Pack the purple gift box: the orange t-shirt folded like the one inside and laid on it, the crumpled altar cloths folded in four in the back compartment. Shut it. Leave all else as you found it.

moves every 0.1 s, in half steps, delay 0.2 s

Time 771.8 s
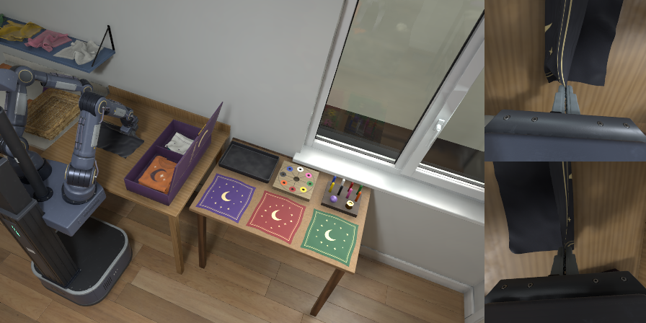C547 R366862624498594533536470588002e355748552 L304862649499600497462497408002e254759609

R490522471512500495500 L490520469490500503500
R490520471510500495500 L490518471492500503500
R490520473510500497500 L490518473490500503500
R490518475510500497500 L488518473490500503500
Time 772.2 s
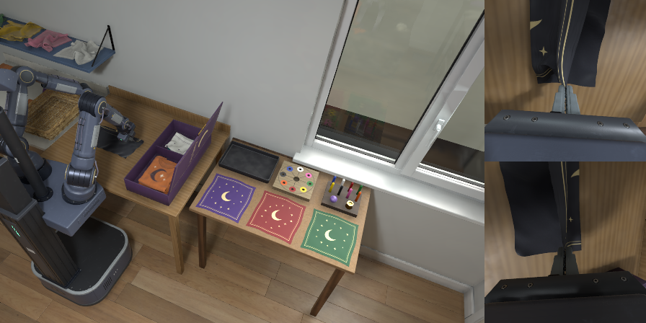C547 R363867618502591541535461585002e356748551 L302866643496599490462489408002e254760611

R491516477510500497500 L490516475490500503500
R491514479510500495500 L491512477492500503500
R493512482508500497500 L491510479492500503500
R493510484508500497500 L491508481494500504500
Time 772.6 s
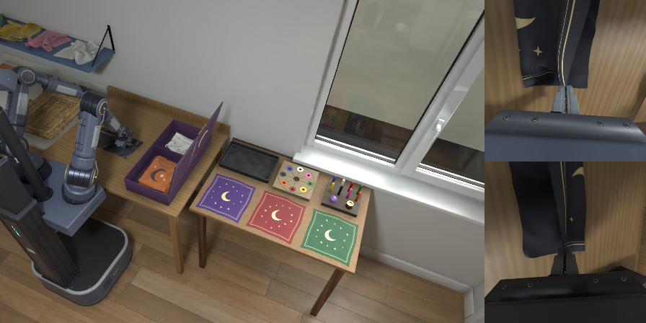C547 R362870613504588547533454582002e357748551 L300870638493598483463482409002e255762612

R493510484508500497500 L493508482494500504500
R493508486506500498500 L495506484494500504500
R495506488506500498500e514506505 L495506486494500502500
R497506490506500498500e512506505 L495504488494500502500
